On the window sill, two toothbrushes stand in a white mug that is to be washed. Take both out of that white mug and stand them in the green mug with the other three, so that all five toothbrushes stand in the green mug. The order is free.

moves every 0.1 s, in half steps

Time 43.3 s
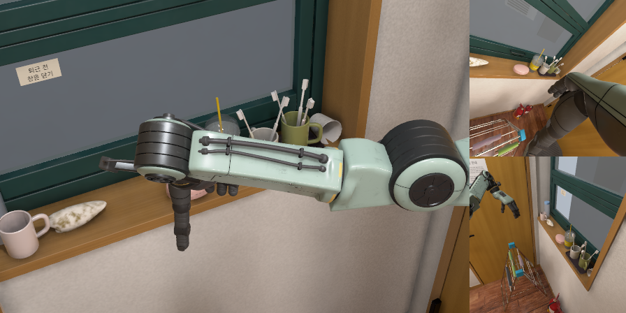C539 R479679431500600500534500594115t519487648i527625649m505626650r484626645e558634404

hold
Rm500498500
Ri497500500m500477498r500488501
Ri495500500m501448482r500451492
Ri493500499m502435455r502430465
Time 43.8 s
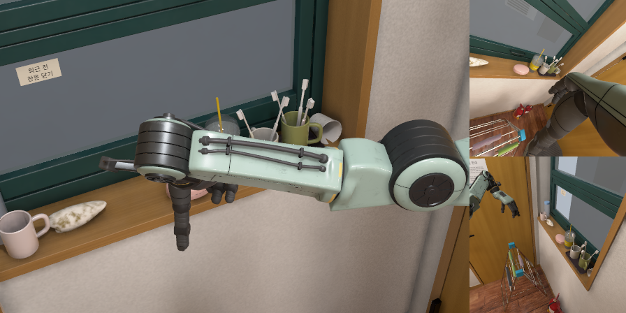C539 R479679432500600500534500594099t519487648i524624649m506586640r483593643e558634404

Rm502453449r503439438
Rm502479463r504471444
Rm501495485
Rm501498492
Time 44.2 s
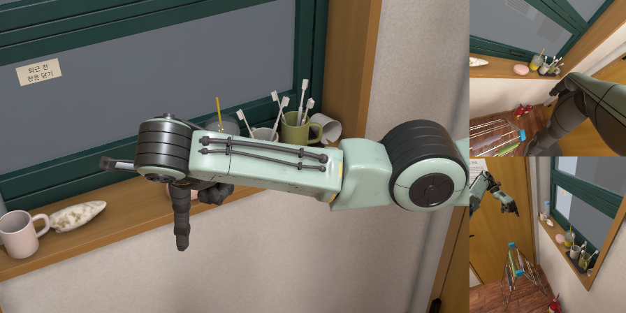C539 R479679432500600500534500594081t520487647i520621650m508553595r487548581e558634404

Ri500501500m500500495
R495496510502498502500t500503501i500497500m500500496r500500499
R486490523501494506500t500507501i500494500e497522510
R477480546503490508500t500510501i500491500
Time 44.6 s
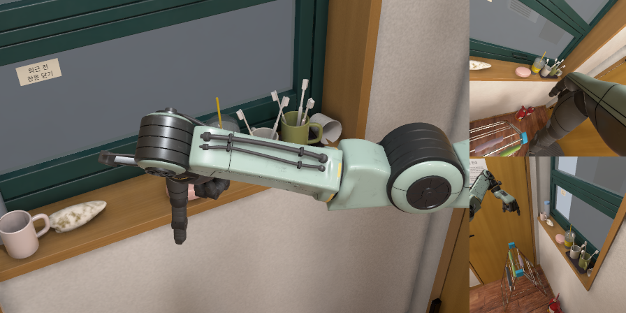C539 R477678435497600501531500595073t520492649i520616650m508552590r487548580e558636405

R472472571505486509500t500511500i500490500
R469464585507484511500t500510500i500490500
R466462591509482513500t500511500i500489500
R464462591511480513500t500511500i500489500
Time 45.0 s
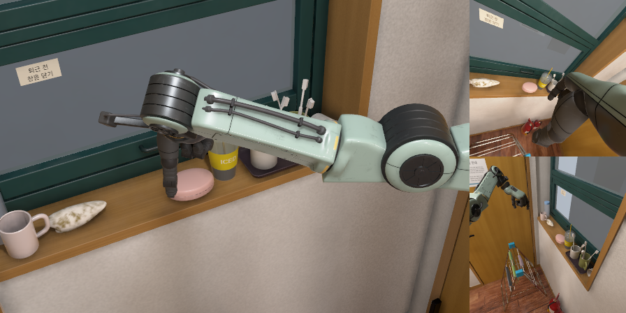C539 R470670454489599505519497598053t520505649i520602650m508552590r487548580e558634413

R462462589513480513500t500511500i500489500
R460462590512480515500t500511500i500489500
R460462592512480517500t500510500i500489500
R462464593514480518500t500510500i500489500
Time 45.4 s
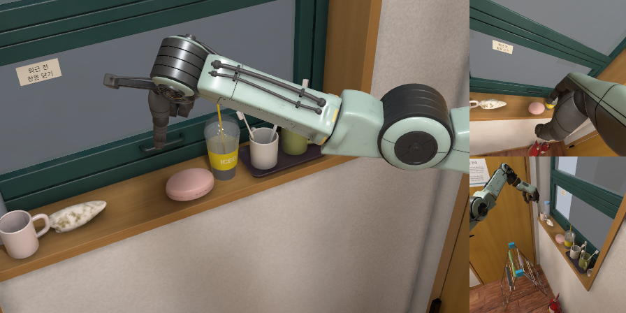C539 R461662474477597511504489599033t520518649i520589650m508552590r487548580e559632423

R464464593516478518500t500510500i500489500
R468468595516478516500t500510500i500495500
R476474598517480514500t500510500i500496500
R485480603517482512500t500502499i500495499
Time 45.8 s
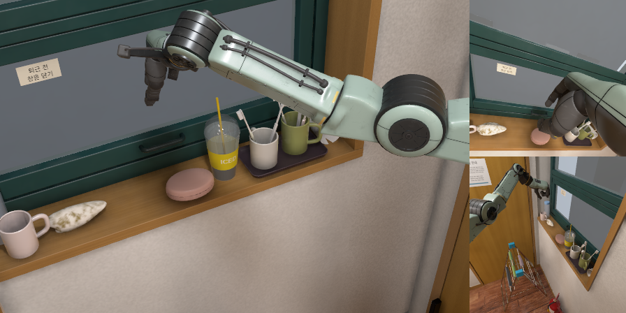C539 R455656493467593517491479597019t520529649i520581650m508552590r487548580e561634433

R497488604517484508500t501510498i502485497m500500497r500501497
R511498604516488504500t500501500i500499500m500501500r499500500
R524510601510492499500t500501500i500499500m500500501
R536522594505498492500t500508499i501496499m500500499r500500499
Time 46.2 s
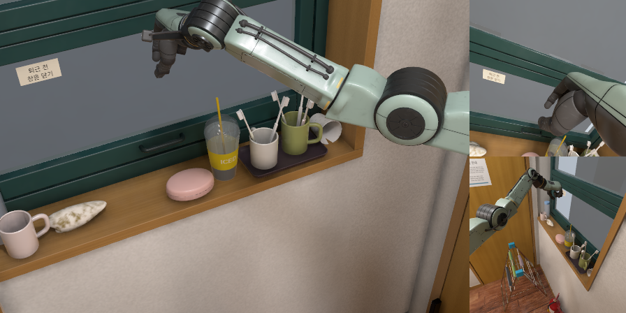C539 R458656519464590524482469593012t520533648i521575649m508553589r486548579e564638445

R551528586501504490500t499500501i499504501m500500501r500500501
R562536575495508487500
R567546565492510483500
R570546558490512481500t500498500
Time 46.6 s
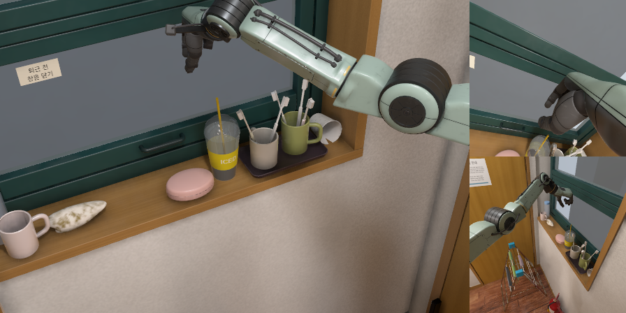C539 R472665535476595522485474595013t519534649i520579650m508553590r486548580e568640455

R575550550490512479500
R562540537492508483500
R544530521
R533518514
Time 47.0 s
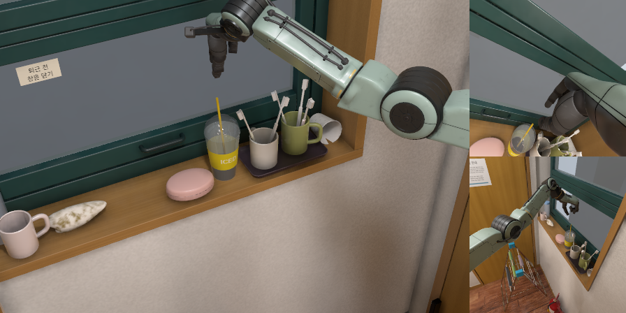C539 R485673542486597518487480597014t519533649i520579650m508553590r486548580e571647460

R527520509
R525518509
R529520511
R539524516
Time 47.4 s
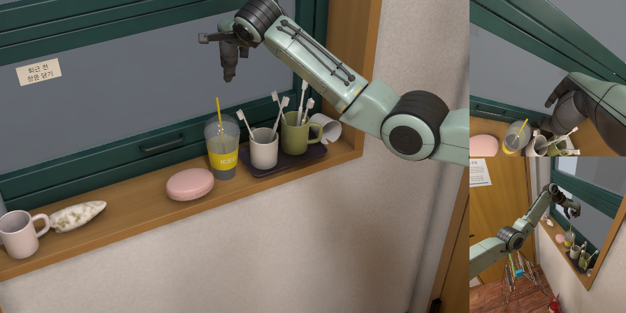C539 R491678545486597518487480597014t519533649i520579650m508553590r486548580e574660462

R554534522
R564544527500498500500
R575552532
R581556535500498500500
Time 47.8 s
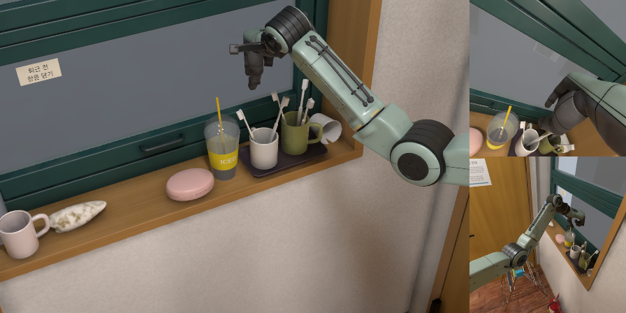C539 R504686550485597518486480597014t519533649i520579650m508553590r486548580e581678466

R585556535
R585556535
R579554534
R571548530500498500500
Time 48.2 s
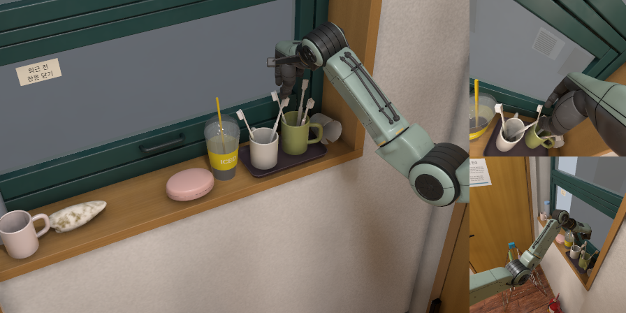C539 R522699558485597518486480597014t519533649i520579650m508553590r486548580e593695469

R554536522
R535524514
R515510506500500498500
R504502502
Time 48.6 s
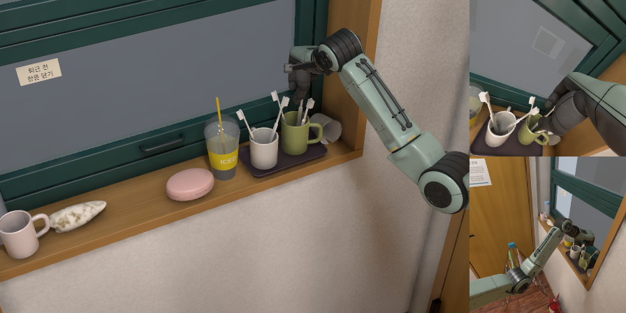C539 R530704561485597518485480597014t519533649i520579650m508553590r486548580e599701470

hold
hold
hold
R492510501
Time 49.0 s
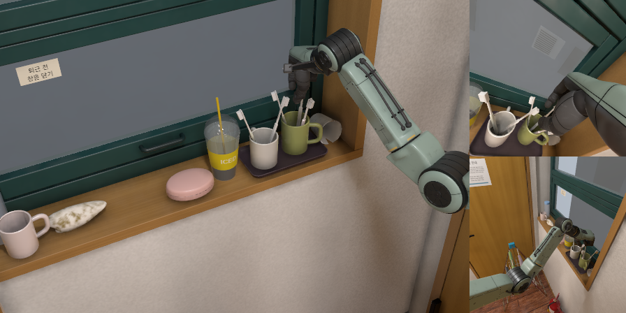C539 R530705562485597518485480597014t519533649i520579650m508553590r486548580e599701470

R481520504500500502500
R477524506
R479526506t500502500i500497500
R485524504t500506500i501494500
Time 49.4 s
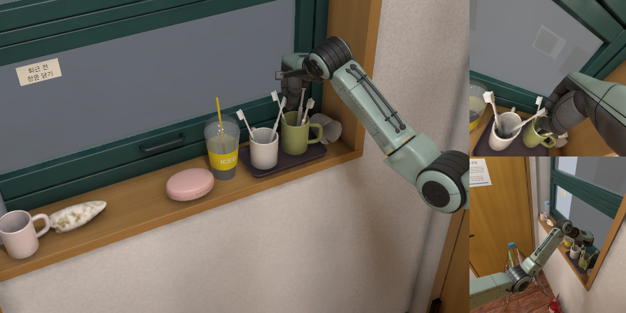C539 R526711563485597518485480597012t519534649i520578651m508553590r486548580e598700470

R492520503502500502500i501493500
Rt500505500i501493500
R500504500t500504500i501494500
Rt500504500i501494500
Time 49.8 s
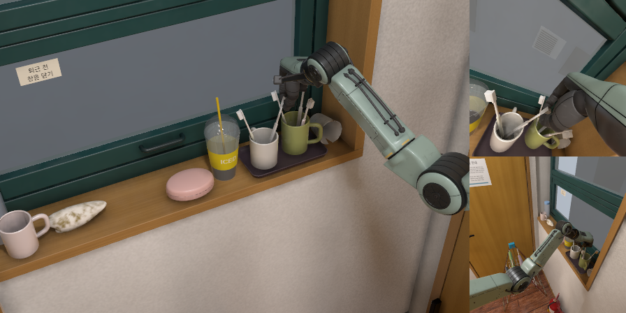C539 R525712563484597519485479597002t520540649i522570651m508553590r486548580e598701469

Rt500504500i501494500
Rt500504499i500495498m500500499r500500499
Rt501510496i502489495m500499496r500500497
Rt502517494i503483493r500500496
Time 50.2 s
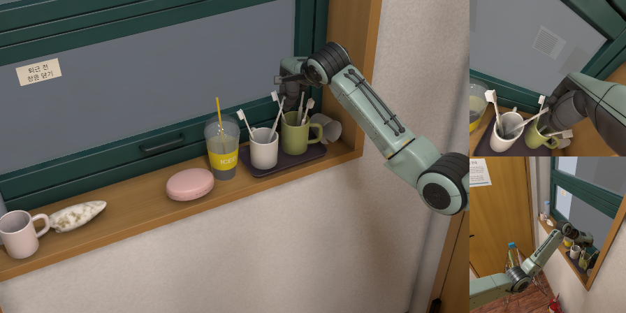C539 R525713563484597519485479597000t519541648i522567650m508552588r486548578e598701469

Rt502517494i503483493m500500496
Rm500500496r500500496
Rm500500496
R500496500t502513496i502488496m500500496r500500497
